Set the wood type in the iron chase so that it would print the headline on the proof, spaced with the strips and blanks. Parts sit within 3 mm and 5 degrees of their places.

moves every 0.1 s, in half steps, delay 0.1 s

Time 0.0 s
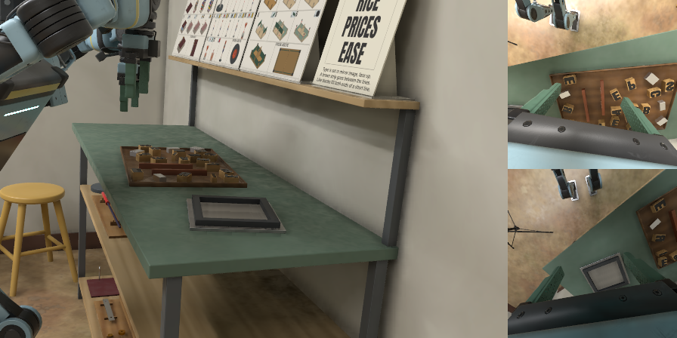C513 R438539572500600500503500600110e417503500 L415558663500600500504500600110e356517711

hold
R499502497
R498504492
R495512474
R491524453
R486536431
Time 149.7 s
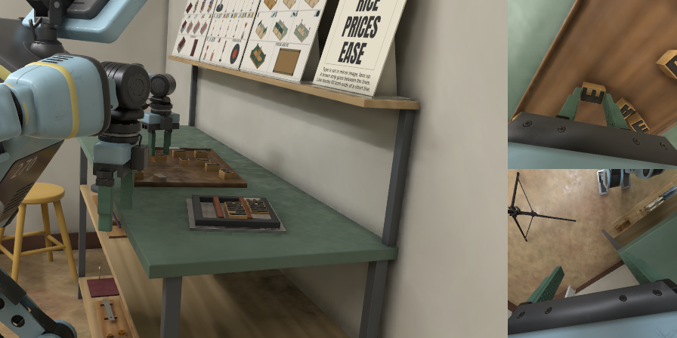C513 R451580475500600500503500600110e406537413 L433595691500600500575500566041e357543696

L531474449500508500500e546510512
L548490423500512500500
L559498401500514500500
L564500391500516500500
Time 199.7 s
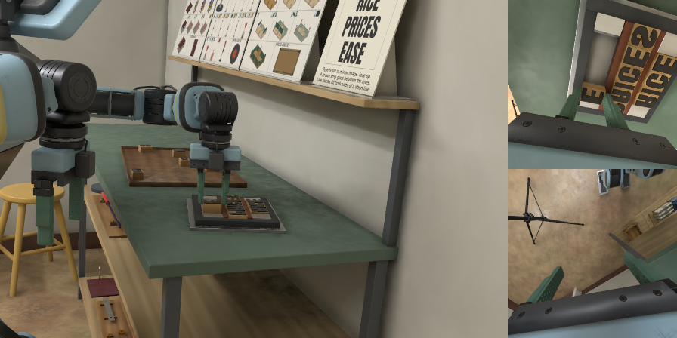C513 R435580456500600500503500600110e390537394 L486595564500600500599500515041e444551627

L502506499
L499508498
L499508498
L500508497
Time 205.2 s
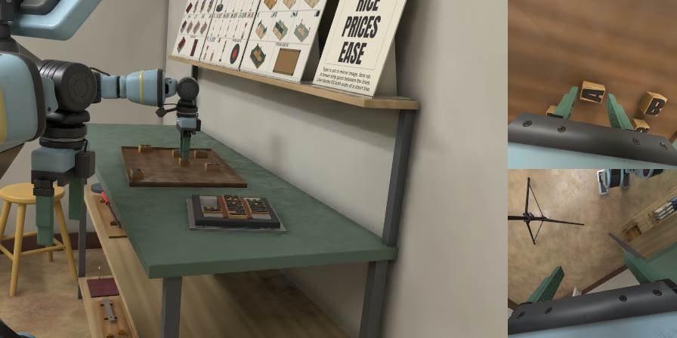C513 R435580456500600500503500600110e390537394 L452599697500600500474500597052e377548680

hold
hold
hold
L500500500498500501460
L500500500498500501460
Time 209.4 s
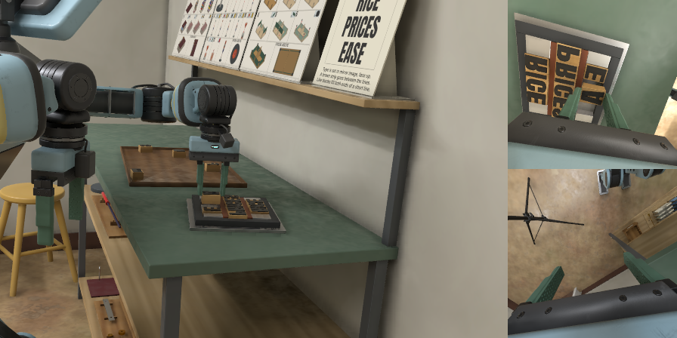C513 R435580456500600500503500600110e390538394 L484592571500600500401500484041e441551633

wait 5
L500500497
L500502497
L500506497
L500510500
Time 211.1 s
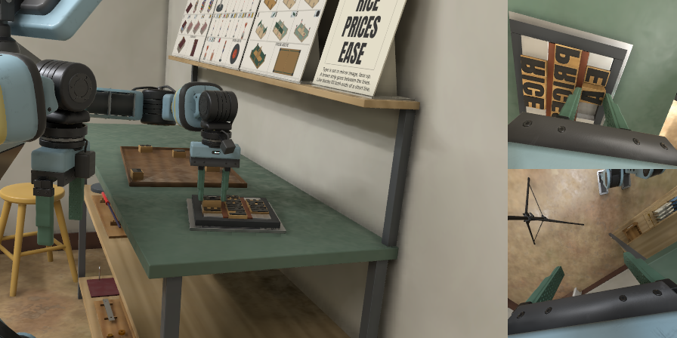C513 R435580456500600500503500600110e390538394 L485595571500600500401500484041e441552633

L499510498
L500508497
L500508497
L500508497
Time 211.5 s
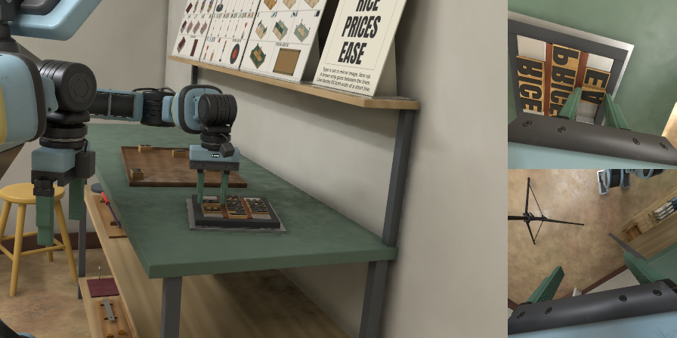C513 R435580456500600500503500600110e390538394 L485597571500600500401500484041e441553632

L500508497e500496500
L500508500
hold
hold
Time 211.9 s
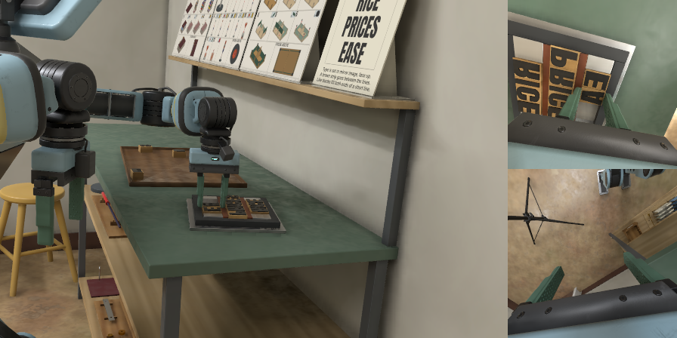C513 R435580456500600500503500600110e390538394 L485599570500600500401500484041e442553632

hold
L500500500500500500510
L500500500500500500504
hold
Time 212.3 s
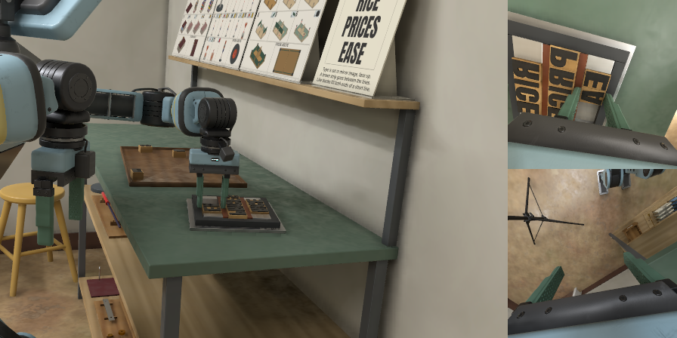C513 R435580456500600500503500600110e390538394 L485599570500600500401500484050e441553632

hold
hold
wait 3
L500490500
L498478504500500500507
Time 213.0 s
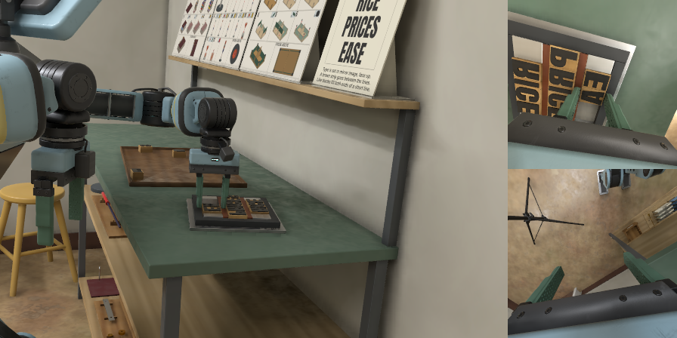C513 R435580456500600500503500600110e390538394 L485599570500600500401500484045e441553632

L492464519
L483458539500498500500
L471472572500496500500
L460490600500496500500
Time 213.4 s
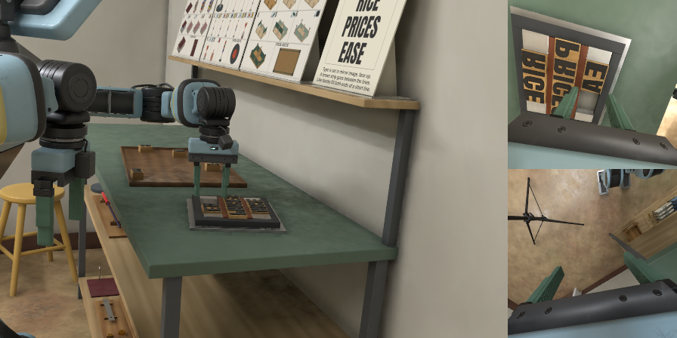C513 R435580456500600500503500600110e390538394 L483592575500600500401500484052e440551636

L452498616500494500500e429498599
L450500623501494502500e417494598
L449500624501494502500
L447500625501494502500
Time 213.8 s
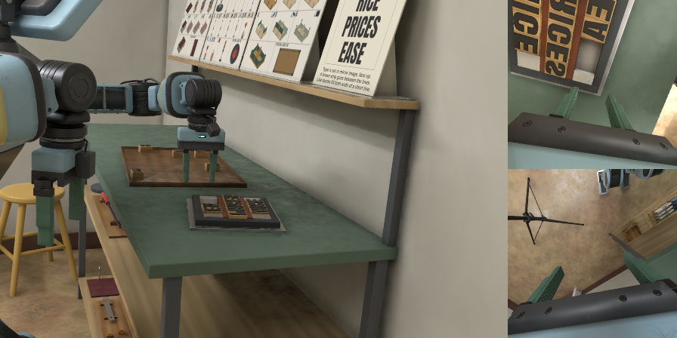C513 R435580456500600500503500600110e390538394 L473591598501600500402501480052e425550656

L449500624501494502500
L449500624501494502500
L449500624500494500500
L449500624500494500500
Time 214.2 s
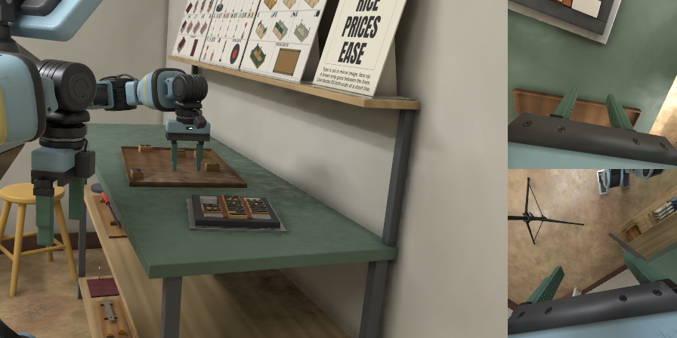C513 R435580456500600500503500600110e390538394 L461591625500600500403500475052e403550672

L449498624501494502500
L449498624501494502500
L449500624501492502500
L449500624501492502500
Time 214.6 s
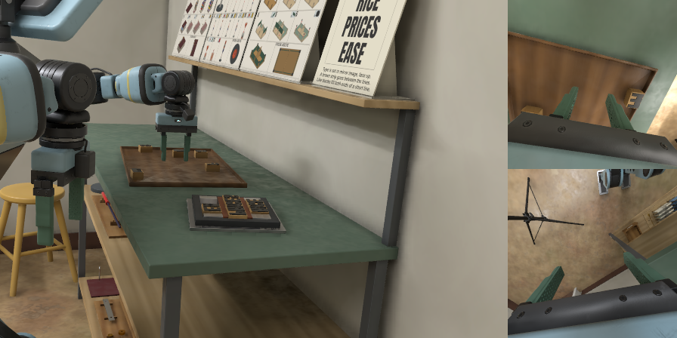C513 R435580456500600500503500600110e390538394 L450591653500600500404500471052e379548680

L449500624500494500500
L449500624500494500500e434496502
L449500624501494502500
L450500623501494502500
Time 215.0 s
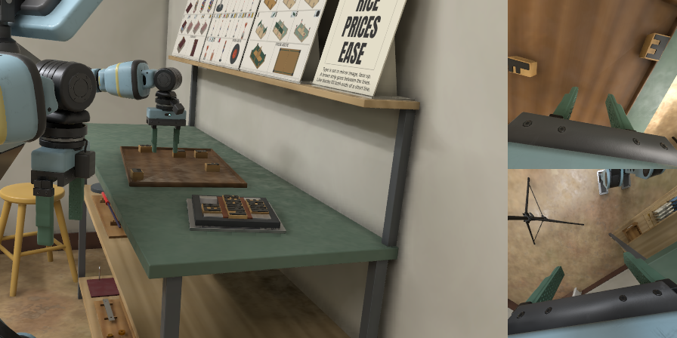C513 R435580456500600500503500600110e390538394 L438591680500600500406500466052e362545681

L449500624501494502500
L449498624500494500500
L449502624500494500500
L452504622503494500500
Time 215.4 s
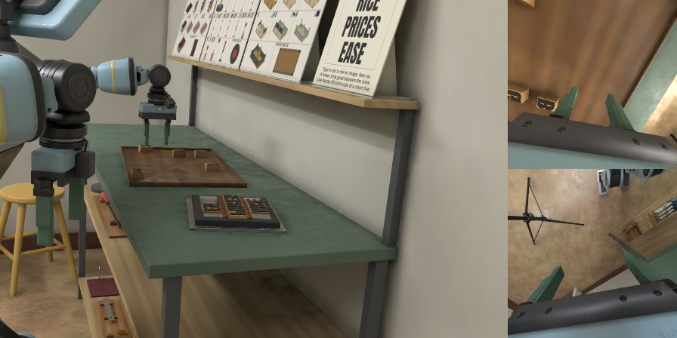C513 R435580456500600500503500600110e390538394 L426591707500600499408500462052e355544680

L455510616503494500500e521508504
L461516604501494502500
L471520575
L484518544
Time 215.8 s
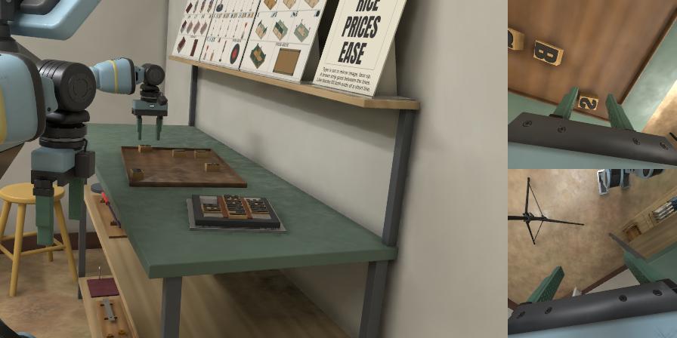C513 R435580456500600500503500600110e390538394 L416593732500600499409500458052e359545681

L495512519
L502506506
L501504502
hold
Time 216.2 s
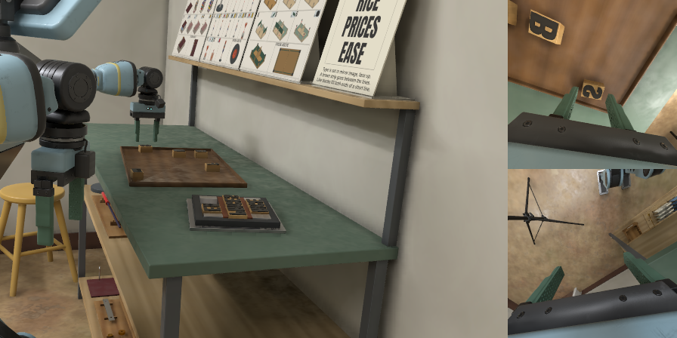C513 R435580456500600500503500600110e390538394 L413596738500600500410499457052e362545681

hold
hold
hold
L500502500500498500500
L499506498
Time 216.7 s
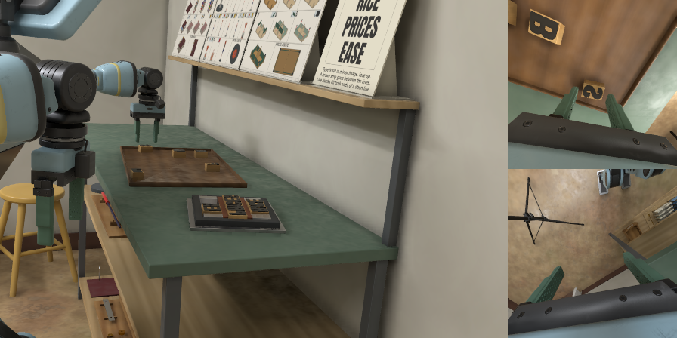C513 R435580456500600500503500600110e390538394 L413596738499600500410500457052e362545681

L497514500
L497520500
L499518498
L502510499
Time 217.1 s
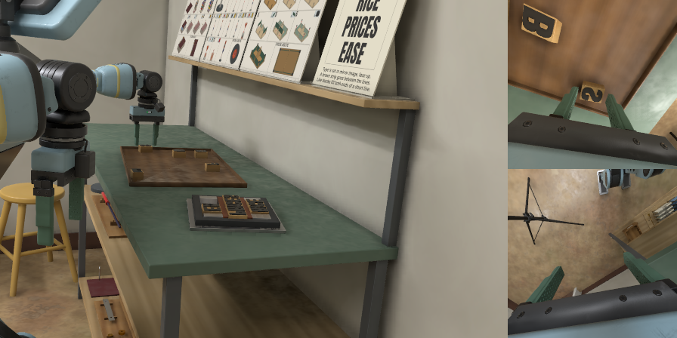C513 R435580456500600500503500600110e390538394 L413599738499600500410500456052e362545681

L500504500
hold
hold
L500500500499500498460
L500500500499500498460
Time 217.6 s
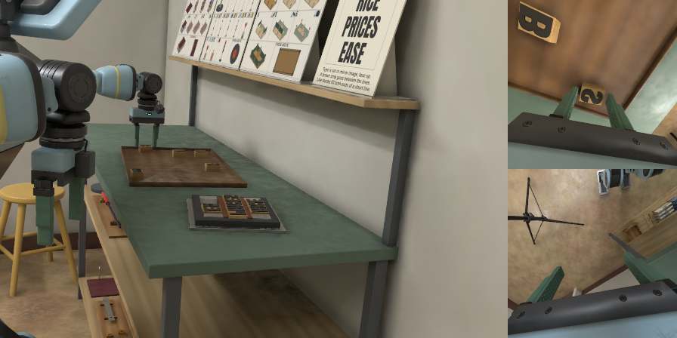C513 R435580456500600500503500600110e390538394 L413600738499600500410500456052e362545681

L500500500500500500460
L500500500500500500490
L500500500500500500490
L500500500500500500490
hold
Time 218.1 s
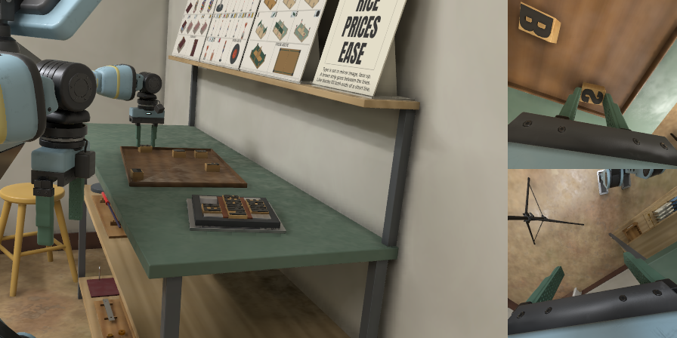C513 R435580456500600500503500600110e390538394 L413600738500600500410500456041e361545681

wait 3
L500490500
L502478499
L502458496
L505444491500506500500
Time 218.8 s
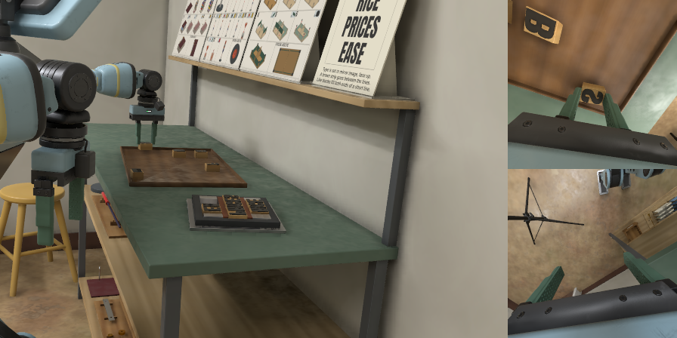C513 R435580456500600500503500600110e390538394 L413597737500600500410500456041e361545681

L515454467500522500500
L526476437501538502500
L539490409501556502500
L547496387498570501500e477504498
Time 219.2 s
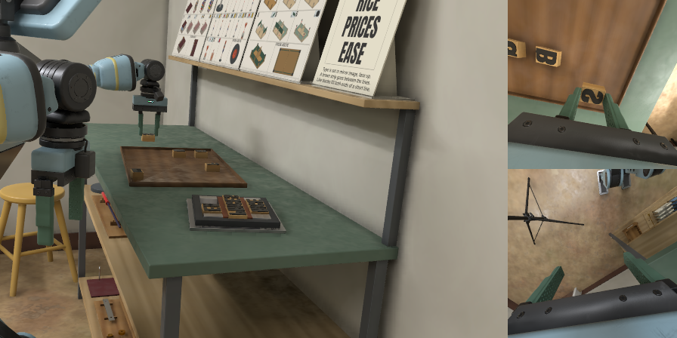C513 R435580456500600500503500600110e390538394 L417589728500600501403500476041e359544681

L553500377497576500500e489508499
L553502375497576500500
L554502373497578500500
L554502373498578501500
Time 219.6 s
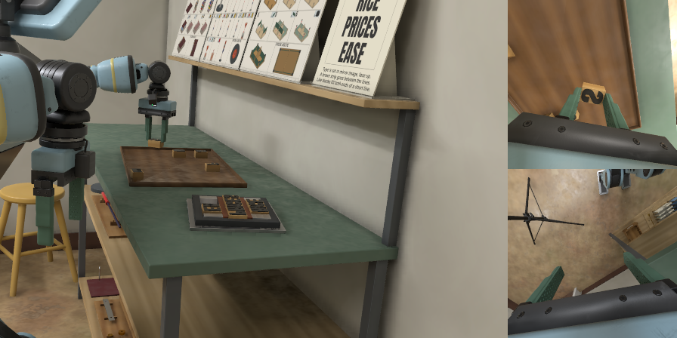C513 R435580456500600500503500600110e390538394 L429588701500600501405500532041e356544680

L554502373498578501500
L554502373498578501500
L553500375498578501500
L553500375498576501500
